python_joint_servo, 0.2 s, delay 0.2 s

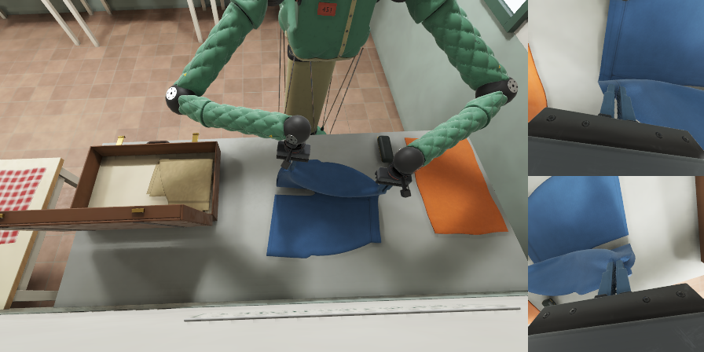R joints 50 46 -57 121 63 -103 73, 659 -188 1067, 8 -1 -100, -18 -98 0, 4. L joints 54 44 -69 109 61 -89 48, 723 181 972, 7 -2 -100, -18 -98 0, 7. Torso joints 858. Base. Camera 1096 -283 1894, -44 -1 -90, 2 100 -2
right.servo_j([0.868, 0.796, -0.988, 2.108, 1.094, -1.806, 1.273])
right.gripper.move(0.004)
left.servo_j([0.950, 0.774, -1.208, 1.895, 1.071, -1.561, 0.844])
left.gripper.move(0.007)
torso.move(0.858)
base.move(0.000, 0.000, 0.000)

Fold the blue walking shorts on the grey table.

right.servo_j([0.948, 0.784, -1.045, 1.981, 1.192, -1.779, 1.218])
right.gripper.move(0.000)
left.servo_j([0.980, 0.722, -1.210, 1.793, 1.133, -1.614, 0.803])
left.gripper.move(0.006)
